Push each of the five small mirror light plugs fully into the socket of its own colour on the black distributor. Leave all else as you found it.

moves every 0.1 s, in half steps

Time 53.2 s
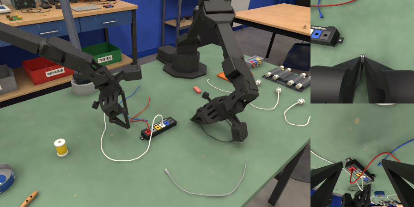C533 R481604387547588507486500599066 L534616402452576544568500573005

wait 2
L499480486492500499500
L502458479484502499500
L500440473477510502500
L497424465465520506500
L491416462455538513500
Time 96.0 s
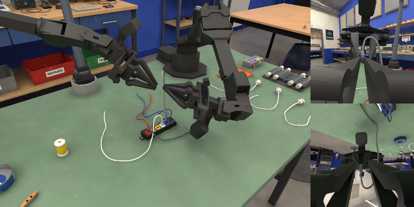C533 R501572380583553481519507598020 L504573383405479523523500597005

hold
hold
R510466493499500496500
R514464489500502497500
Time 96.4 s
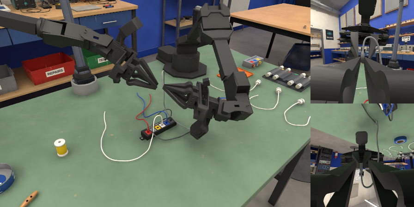C533 R501571380583553481518508598020 L504573383405479523523500597005

R520460487503502500500
R525458487506500501500
R524456489
R521458492505500496500
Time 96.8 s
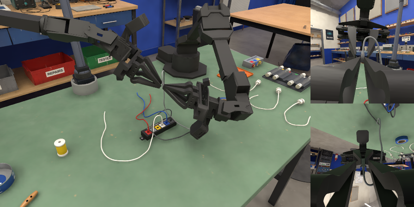C533 R504569378581556482517507598020 L504573383405479523523500597005

R516462495
R513466498
R510466497501500494500 L506486498
hold
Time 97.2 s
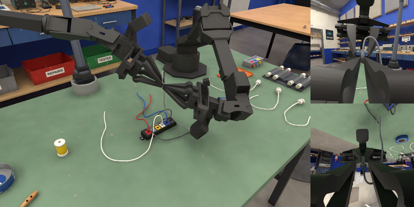C533 R505569378580557483517506598020 L504573383405479523523500597005

hold
hold
R506470495500500493480
hold
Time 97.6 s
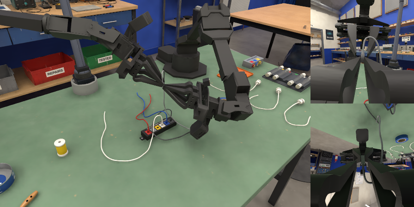C533 R505568378580557483517506598014 L504573383405479523523500597005

hold
hold
hold
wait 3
L506486498498500501511
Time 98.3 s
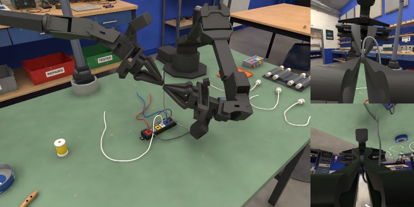C533 R505568379581557483517506598005 L504573383405479522523500597005

hold
hold
L506486498497498502500
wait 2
R505480504505506496500 L512488496496498501540
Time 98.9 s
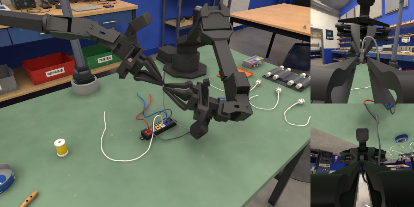C533 R505568378581557483517506598005 L504574383405479523523499597016

R505494514510514500500 L520492493496500501540
R501520524519530508500 L536498491495498496540
R494544539526544515500 L546500488492498493535
R483564548530562517500 L542490496486492478500
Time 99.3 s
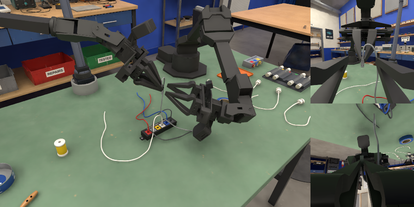C533 R505573379576562478528500596005 L506575382405479523524498597045

R475572546530576517500 L528482507479488461500
R469572538524580512500 L499474528469488441500
R469566528516574508500 L480466550461488427500
R473562517507558502500 L480476567455492419500
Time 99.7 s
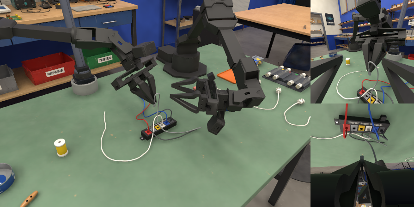C533 R499591386552576460569490572005 L509577385402508517517503598066

R480560507503540500500 L491488579452494416500
R492552496500522497500 L508498584448500417500
R504538489 L526504585446504418500
R515520484 L546510585443508420500
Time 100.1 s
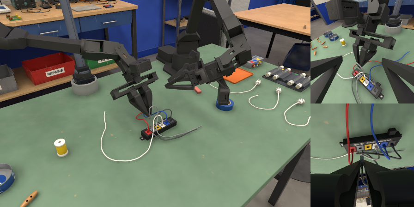C533 R496603387543577453581490558005 L509579397416554508520518596066

R522506479501500494500 L562512586440512420500
R525492474 L576510588440516420500
R528478474500500493500 L584504590438520419500
R523474481 L589500586439524421500
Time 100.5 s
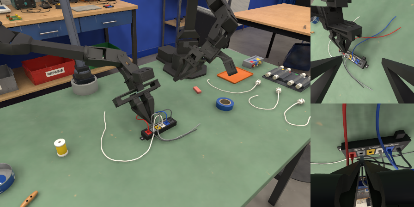C533 R498607384543577453581491558005 L521583411447585492539533586066

R519474488 L590494580438530424500
L585490574440532425500
L580486565444534427500
L569482553448534434500
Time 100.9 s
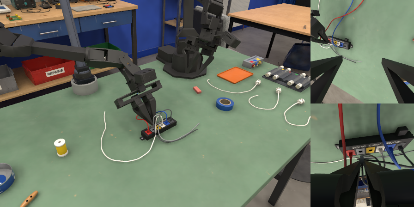C533 R499607383543577453581491558005 L535583424482593469566535566066

L558480542454532442500
L543480528464526455500
L528484517473520467500
L514488509
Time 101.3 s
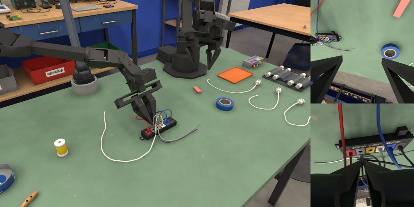C533 R499607383543577453581491558005 L543582430501588452583526549066

hold
hold
hold
R508480501
R506486505
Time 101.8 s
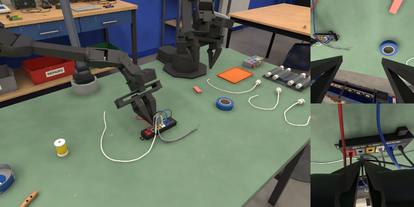C533 R499607383543577453581491558005 L544581430503586450585524547066

R508490507
R508492507
hold
R508488507
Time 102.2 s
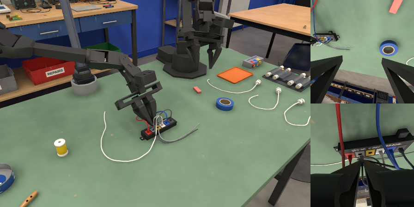C533 R499608384543577453581491558005 L544581430503586450585524547066

R507486502
R508486497500500497500
R505486494499500498500
R504486489
